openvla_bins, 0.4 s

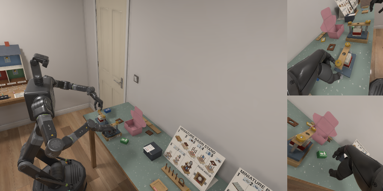R -281 331 1490, 27 81 52, 83 -47 31, 40, tips 15 20 124, 24 74 125, 6 74 125, -10 40 66, -21 39 60. L -482 148 1883, -11 98 14, -99 -13 7, 19, tips 15 -23 124, 14 -72 125, 6 -43 70, -10 -40 64, -21 -39 59. Base. Camera 1167, 8 -88 -47

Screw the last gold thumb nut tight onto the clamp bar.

129 129 127 128 128 128 104 128 128 128 128 128 128 128 128 128 128 128 128 128 128 128 129 137 110 152 128 125 48 128 128 128 128 130 128 128 128 130 128 128 129 128 128 128 128 128 128
